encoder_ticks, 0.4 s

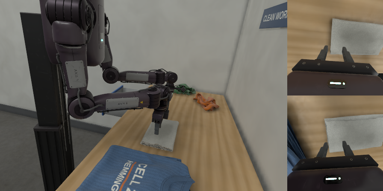R joints -2 -4 -17 94 -31 -90 -111, 413 -35 898, 3 10 -99, 35 93 10, 48. L joints 12 -4 3 81 5 -95 -28, 505 205 898, -4 -10 -99, -35 -93 11, 48. Torso joints 899. Base. Camera 248 -800 1372, 10 93 -36, 99 -8 7
2027,1997,1851,3120,1697,1022,782,48,2184,1999,2085,2968,2108,965,1727,48,899,0,0,2048

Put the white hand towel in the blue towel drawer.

2047,2041,1823,3040,1712,1113,799,48,2199,1991,2093,2871,2101,1048,1726,48,899,0,0,2048
